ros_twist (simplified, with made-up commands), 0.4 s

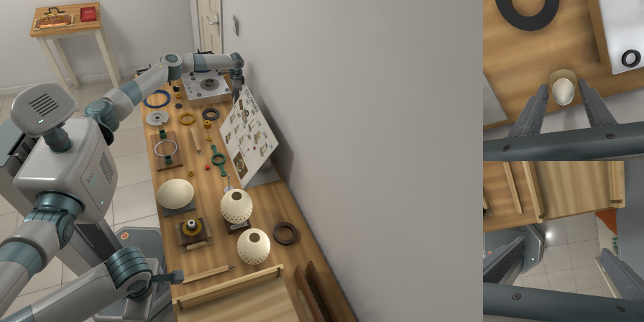R 409 -427 325, 0 0 -100, 0 -100 0, 128. L 579 764 57, 0 0 -100, -18 98 0, 52. Base. Camera 619 -641 1166, 0 65 -76, 100 2 2

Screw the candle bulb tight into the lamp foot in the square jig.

right_twist: {linear: {x: 0.000, y: 0.000, z: 0.000}, angular: {x: 0.00, y: 0.00, z: 0.00}}
right_gripper: {position: 0.128}
left_twist: {linear: {x: 0.000, y: 0.000, z: -0.001}, angular: {x: 0.00, y: 0.00, z: 0.00}}
left_gripper: {position: 0.030}
cmd_vel: {linear: {x: 0.000, y: 0.000}, angular: {z: 0.000}}
